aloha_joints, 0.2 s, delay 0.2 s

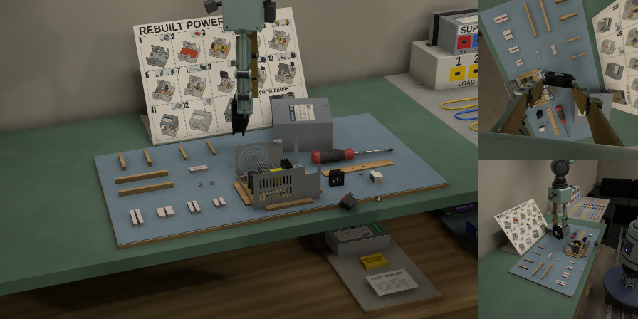R joints -9 26 111 0 42 -28, 706 106 189, 1 0 -100, 60 -80 1, 79. Torso joints 67. Base. Camera -385 1157 816, 65 -61 -46, -69 -72 -3
[-0.158, 0.454, 1.933, -0.008, 0.742, -0.485, 0.45, 0.067, 0.000, 0.000, 0.000]

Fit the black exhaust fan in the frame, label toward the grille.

[-0.203, 0.407, 1.964, 0.001, 0.772, 0.042, 0.41, 0.067, 0.000, 0.000, 0.000]
